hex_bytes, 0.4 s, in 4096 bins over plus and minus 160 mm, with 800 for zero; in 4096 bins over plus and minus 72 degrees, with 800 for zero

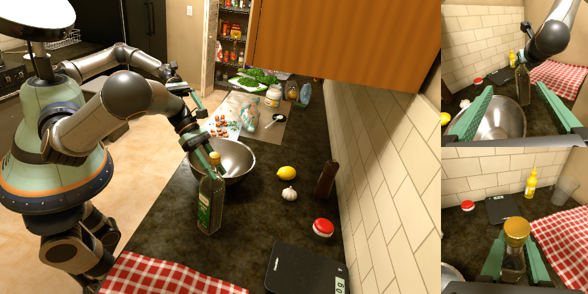R 31 479 581, 60 57 -56, -69 1 -73, 27. L -69 412 819, 47 24 -85, -88 0 -48, 79. Camera 715, 5 56 83, 100 -8 0

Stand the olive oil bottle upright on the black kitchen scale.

A9F7B78808327FE7E0FF6800800800800800800048
